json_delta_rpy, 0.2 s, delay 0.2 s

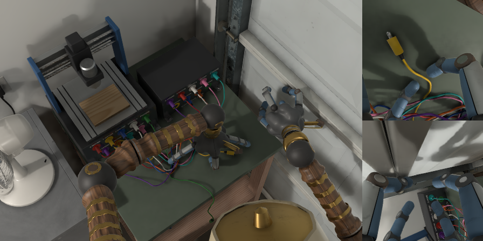R 795 -242 1029, 93 2 -36, -24 77 -59, 62, tips 0 -40 179, 40 0 179, 0 41 179, -40 0 179. L 703 -8 820, 0 0 -100, -99 -14 0, 27, tips 0 23 162, 146 0 158, 0 -23 163, -147 0 156. Base. Camera 4 114 2301, 50 -2 -87, -9 -100 -3

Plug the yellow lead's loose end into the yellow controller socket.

{"left": {"grip": 0.06, "thumb": {"thumb_x": 0.0, "thumb_y": -3.4, "thumb_z": -0.2}, "middle": {"middle_x": 0.0, "middle_y": 4.0, "middle_z": -0.2}}}
